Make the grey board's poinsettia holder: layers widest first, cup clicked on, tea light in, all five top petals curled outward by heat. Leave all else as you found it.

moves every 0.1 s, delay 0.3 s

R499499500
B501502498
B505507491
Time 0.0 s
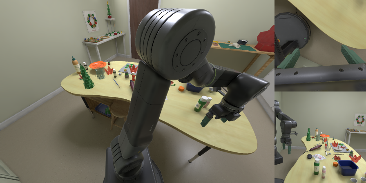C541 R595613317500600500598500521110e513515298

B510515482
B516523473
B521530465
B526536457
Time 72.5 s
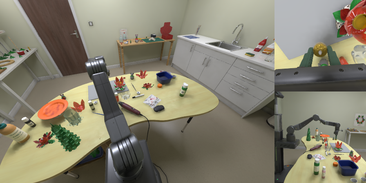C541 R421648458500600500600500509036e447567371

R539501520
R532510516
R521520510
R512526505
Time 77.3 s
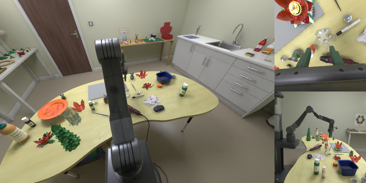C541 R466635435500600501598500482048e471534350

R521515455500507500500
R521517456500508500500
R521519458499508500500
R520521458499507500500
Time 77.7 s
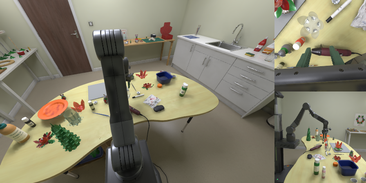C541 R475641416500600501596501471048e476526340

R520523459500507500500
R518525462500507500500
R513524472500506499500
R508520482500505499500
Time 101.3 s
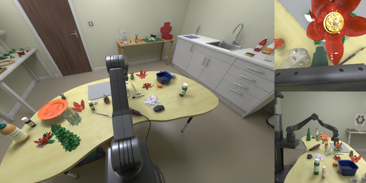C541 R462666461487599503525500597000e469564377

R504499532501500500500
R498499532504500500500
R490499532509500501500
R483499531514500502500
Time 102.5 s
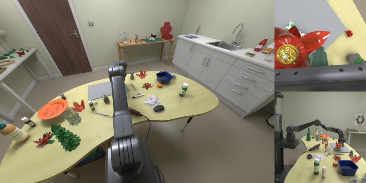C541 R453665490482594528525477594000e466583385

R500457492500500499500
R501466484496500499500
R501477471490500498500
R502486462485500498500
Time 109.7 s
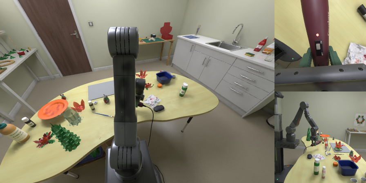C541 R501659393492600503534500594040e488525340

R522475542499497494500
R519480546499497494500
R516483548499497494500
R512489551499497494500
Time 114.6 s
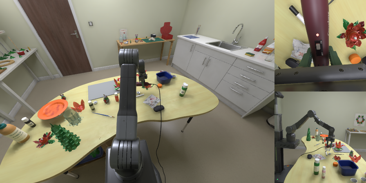C541 R515655447517598496524500597040e488553371

hold
R500499498
hold
R500499499
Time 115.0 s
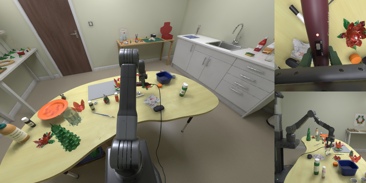C541 R516655447517598496524500597040e488552371

R500499499
R500499498
R500499498
R500499499
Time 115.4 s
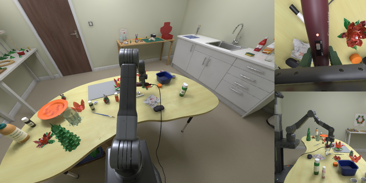C541 R516656447517598496524500597040e489552371

R500499499
hold
hold
hold
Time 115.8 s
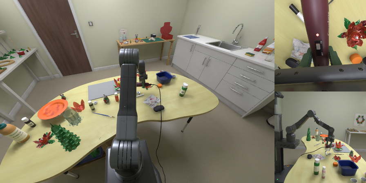C541 R516656447517598496524500597040e489552371

hold
R499498498
hold
hold
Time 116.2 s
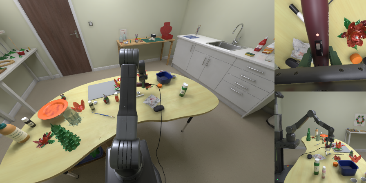C541 R516656447517598496524500597040e489552370

hold
R503493508500501499500
R506489517500502498500
R504490522500503498500
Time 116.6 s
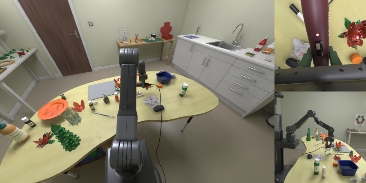C541 R516656446517598496524500597040e489552370

R498493521500503499500
R491495519500503499500
R487496516
R489497509500501500500
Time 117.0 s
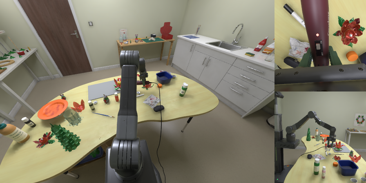C541 R518653454519598494528500596040e489558375

R494498503
hold
hold
R499499499
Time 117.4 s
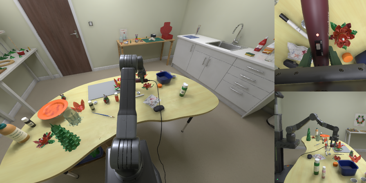C541 R514652459520598493530500595040e487563378

hold
hold
hold
hold
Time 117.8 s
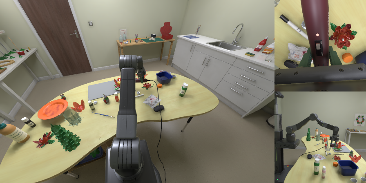C541 R513652459520598493530500595040e486563378

hold
hold
hold
hold
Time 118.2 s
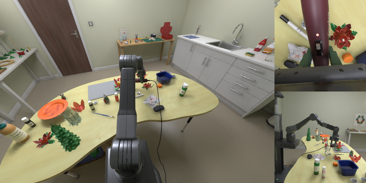C541 R513652459520598493530500595040e486563378

hold
hold
R500498499
R501498499
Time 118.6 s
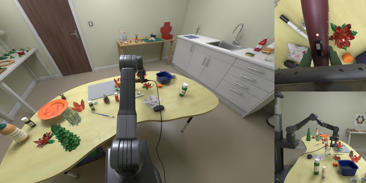C541 R513652459520598493530500595040e486563378

hold
R502498499
R502498499
R502498499
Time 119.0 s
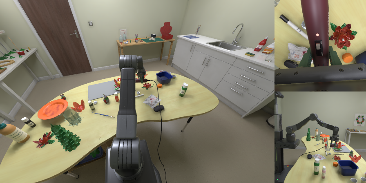C541 R513652459520598493530500595040e487563378

R502499499
R502499499
R502499499
R501498499
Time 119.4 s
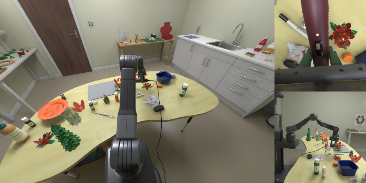C541 R514652459520598493530500595040e487563378

R501498499
R502498500
hold
R502499499
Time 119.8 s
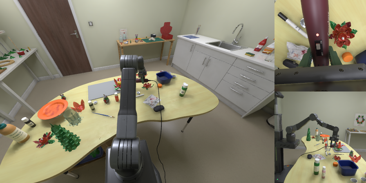C541 R515652459520598493530500595040e488563378

hold
R501499499
R501498499
R501498499
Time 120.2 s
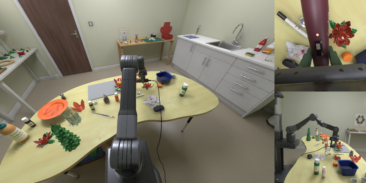C541 R516653460520598493530500595040e488563378

R501498499
R500499500
R500499500
R500499499
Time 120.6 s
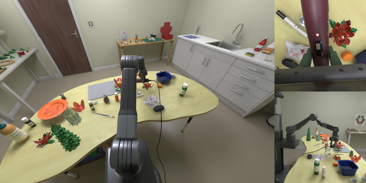C541 R517653460520598493530500595040e488564378

R500499499
R500499499
R500499500
R501499500
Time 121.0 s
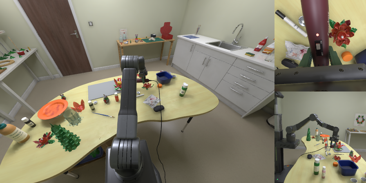C541 R517653460520598493530500595040e489564378

hold
R500499499
R500499499
hold
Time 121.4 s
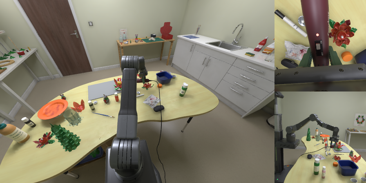C541 R518653460520598493530500595040e489564379

hold
hold
hold
hold
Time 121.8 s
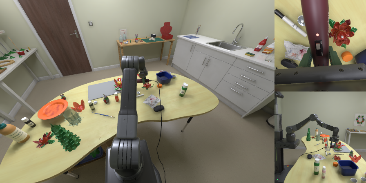C541 R518654460520598493530500595040e489565379

hold
R508492496
R516485491
R515480484501500501500
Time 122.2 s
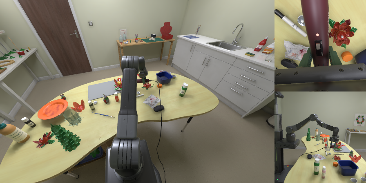C541 R518654460520598493530500595040e489565379

R507479476501499503500
R499478465502499504500
R495480455502499505500
R492487449502498506500
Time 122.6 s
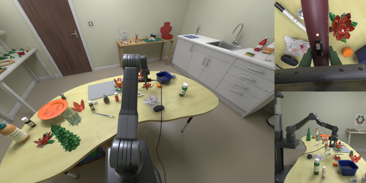C541 R523648455519598494530500595040e492556373

R490495448501498507500
R487502448501499507500
R484507450502499506500
R481512451502498506500
